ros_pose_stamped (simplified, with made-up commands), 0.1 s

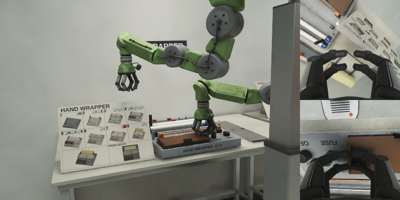R 348 139 72, 5 -5 -100, 2 100 -5, 3, tips 19 -10 130, 18 8 130, -18 9 130, -18 -11 130. L 497 493 311, 0 0 -100, -57 82 0, 14, tips 18 15 131, 18 -15 131, -18 -15 130, -18 15 131. Base. Camera -747 775 462, 94 -30 -15, -31 -95 -4
right_pose: {position: {x: 0.3477, y: 0.1394, z: 0.0716}, orientation: {x: 0.008, y: 0.999, z: -0.026, w: 0.024}}
right_gripper: {position: 0.0030}
right_thumb: {thumb_x: 0.0185, thumb_y: -0.0105, thumb_z: 0.1299}
right_index: {index_x: 0.0184, index_y: 0.0085, index_z: 0.1299}
right_middle: {middle_x: -0.0184, middle_y: 0.0086, middle_z: 0.1301}
right_ring: {ring_x: -0.0184, ring_y: -0.0108, ring_z: 0.1302}
left_pose: {position: {x: 0.4970, y: 0.4927, z: 0.3110}, orientation: {x: 0.297, y: -0.955, z: -0.001, w: 0.001}}
left_gripper: {position: 0.0137}
left_thumb: {thumb_x: 0.0184, thumb_y: 0.0150, thumb_z: 0.1305}
left_index: {index_x: 0.0184, index_y: -0.0147, index_z: 0.1305}
left_middle: {middle_x: -0.0184, middle_y: -0.0146, middle_z: 0.1304}
left_ring: {ring_x: -0.0184, ring_y: 0.0152, ring_z: 0.1306}
base: {forward: 0.0000, left: 0.0000, turn_left: 0.000}

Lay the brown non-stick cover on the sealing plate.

right_pose: {position: {x: 0.3477, y: 0.1396, z: 0.0689}, orientation: {x: 0.010, y: 0.999, z: -0.023, w: 0.022}}
right_gripper: {position: 0.0000}
right_thumb: {thumb_x: 0.0185, thumb_y: 0.0047, thumb_z: 0.1191}
right_index: {index_x: 0.0174, index_y: -0.0161, index_z: 0.1099}
right_middle: {middle_x: -0.0184, middle_y: -0.0161, middle_z: 0.1100}
right_ring: {ring_x: -0.0194, ring_y: 0.0137, ring_z: 0.1116}
left_pose: {position: {x: 0.4974, y: 0.4929, z: 0.3109}, orientation: {x: 0.297, y: -0.955, z: -0.001, w: 0.001}}
left_thumb: {thumb_x: 0.0184, thumb_y: 0.0153, thumb_z: 0.1305}
left_index: {index_x: 0.0184, index_y: -0.0145, index_z: 0.1304}
left_middle: {middle_x: -0.0184, middle_y: -0.0147, middle_z: 0.1303}
left_ring: {ring_x: -0.0184, ring_y: 0.0153, ring_z: 0.1305}
base: {forward: 0.0001, left: 0.0001, turn_left: 0.000}
